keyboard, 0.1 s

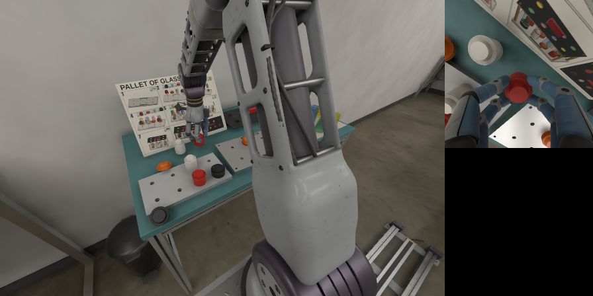R -101 403 566, 0 100 0, 33 0 95, 26, tips 20 -21 145, 18 21 145, -18 21 145, -18 -22 145. Base. Camera 467, 0 64 77, 100 0 0

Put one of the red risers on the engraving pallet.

> d18 r7 s2 x15 index 0 1 0 middle 0 1 0 ring 0 -1 0
